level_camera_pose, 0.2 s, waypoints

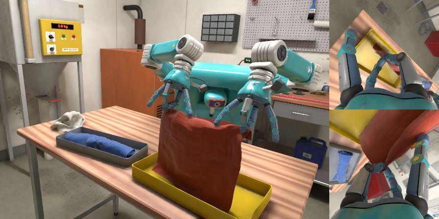R 18 210 727, -31 87 -39, -55 -50 -67, 0, tips 0 -7 123, 85 0 118, 0 6 123, -75 0 122. L 211 211 569, -31 87 -38, -55 -49 -67, 0, tips 0 8 121, 76 0 122, 0 -4 119, -75 0 122. Base. Camera 450, 1 28 96, 100 -4 0
R505553432469587461445450433000t500500500i500500500m500500500r500500500 L553553392469587462445451433000t500500500i500500500m500500500r500500500 B500500500

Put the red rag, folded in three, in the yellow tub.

R508558436470588462445452432000t500523482m500466470 L556558397470588463444452432000t500481486m500523481r501500501
